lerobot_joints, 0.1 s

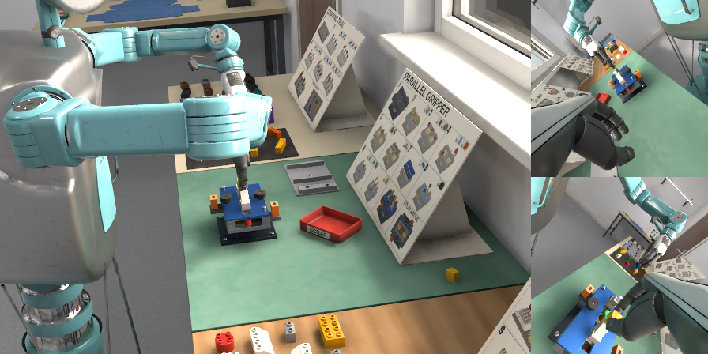R joints 109 31 -109 111 104 -35 -19, 425 -1 133, -1 6 -100, 1 100 5, 1, tips 16 36 124, 16 59 125, 6 45 62. L joints 62 72 -51 106 108 -71 -53, 450 302 132, 0 1 -100, -19 98 1, 20, tips 15 -29 124, 24 -64 126, 6 -65 125. Torso joints 234. Base. Camera 301 -1359 773, 11 90 -42, 99 -15 -6
{"right_j1.pos": 108.6, "right_j2.pos": 31.0, "right_j3.pos": -108.7, "right_j4.pos": 110.7, "right_j5.pos": 104.1, "right_j6.pos": -35.1, "right_j7.pos": -18.7, "right_grip.pos": 1, "right_thumb_x.pos": 15.9, "right_thumb_y.pos": 36.1, "right_thumb_z.pos": 124.3, "right_index_x.pos": 16.2, "right_index_y.pos": 59.4, "right_index_z.pos": 125.2, "right_middle_x.pos": 6.2, "right_middle_y.pos": 45.2, "right_middle_z.pos": 62.5, "left_j1.pos": 61.9, "left_j2.pos": 71.7, "left_j3.pos": -51.1, "left_j4.pos": 106.1, "left_j5.pos": 107.7, "left_j6.pos": -70.6, "left_j7.pos": -53.0, "left_grip.pos": 21, "left_thumb_x.pos": 14.7, "left_thumb_y.pos": -29.1, "left_thumb_z.pos": 124.4, "left_index_x.pos": 23.9, "left_index_y.pos": -64.4, "left_index_z.pos": 125.5, "left_middle_x.pos": 6.4, "left_middle_y.pos": -64.6, "left_middle_z.pos": 125.4, "t1.pos": 233.9, "forward.pos": 0.0, "left.pos": 0.0, "turn_left.pos": 0.0}

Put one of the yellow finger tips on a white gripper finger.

{"right_j1.pos": 108.1, "right_j2.pos": 30.8, "right_j3.pos": -108.9, "right_j4.pos": 110.4, "right_j5.pos": 103.7, "right_j6.pos": -35.0, "right_j7.pos": -18.9, "right_grip.pos": 0, "right_thumb_x.pos": 18.0, "right_thumb_y.pos": 51.2, "right_thumb_z.pos": 119.3, "right_index_x.pos": 17.6, "right_index_y.pos": 44.8, "right_index_z.pos": 120.1, "right_middle_x.pos": 6.2, "right_middle_y.pos": 45.2, "right_middle_z.pos": 62.4, "left_j1.pos": 61.9, "left_j2.pos": 71.8, "left_j3.pos": -51.1, "left_j4.pos": 106.1, "left_j5.pos": 107.7, "left_j6.pos": -70.6, "left_j7.pos": -52.9, "left_grip.pos": 22, "left_thumb_x.pos": 14.8, "left_thumb_y.pos": -29.2, "left_thumb_z.pos": 124.4, "left_index_x.pos": 23.8, "left_index_y.pos": -64.2, "left_index_z.pos": 125.5, "left_middle_x.pos": 6.4, "left_middle_y.pos": -65.1, "left_middle_z.pos": 125.5, "t1.pos": 233.9, "forward.pos": -0.1, "left.pos": 0.1, "turn_left.pos": 0.0}
